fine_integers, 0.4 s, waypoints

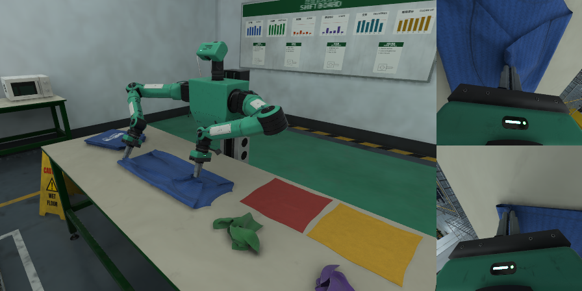R 550 -284 838, 54 2 -84, -84 -4 -54, 4. L 429 222 858, 33 2 -95, 94 5 33, 3. Base. Camera 1148 1065 1459, -67 -64 -37, -70 72 0
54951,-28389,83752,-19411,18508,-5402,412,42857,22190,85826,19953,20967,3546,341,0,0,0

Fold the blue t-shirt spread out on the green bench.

54179,-28417,83059,-19177,18269,-5716,0,40882,22085,83603,19895,20901,3646,80,13,-1,0
